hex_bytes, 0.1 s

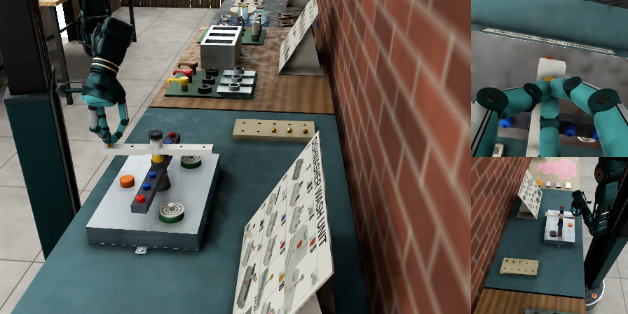R -304 522 1032, 0 100 -1, 44 1 90, 0, tips 0 -7 152, 7 4 154, -7 4 153. Base. Camera 1504, 0 49 87, 100 0 0

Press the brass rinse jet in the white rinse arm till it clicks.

8048038068097FB803FFF800800800800800800800800800800800800
